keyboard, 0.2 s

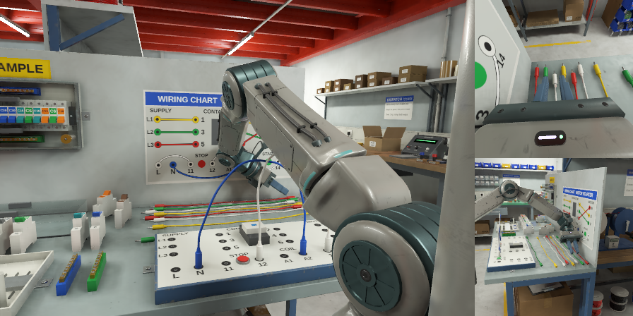R 153 241 933, 78 58 22, 28 0 -96, 21. Base. Camera 292, 0 14 99, 100 -2 0

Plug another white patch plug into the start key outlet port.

> f1
